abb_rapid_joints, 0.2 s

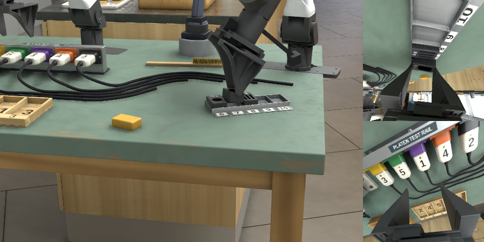R joints 0 23 77 78 88 0, 397 -293 121, 3 4 -100, 0 100 4, 75. L joints 3 3 123 28 68 -47, 405 247 44, 39 -40 -83, 80 59 9, 49. Camera 1535 608 413, -86 -37 -35, -39 92 -2
T_ROB_R: MoveAbsJ [0.0,22.6,77.1,78.3,87.7,0.1], vmax, fine, tool0;
T_ROB_R: g_MoveTo 75.0;
T_ROB_L: MoveAbsJ [3.2,2.5,123.0,28.0,68.1,-46.6], vmax, fine, tool0;
T_ROB_L: g_MoveTo 48.8;

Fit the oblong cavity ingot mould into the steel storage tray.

T_ROB_L: MoveAbsJ [3.3,2.8,123.6,27.0,68.1,-46.5], vmax, fine, tool0;
T_ROB_L: g_MoveTo 38.8;
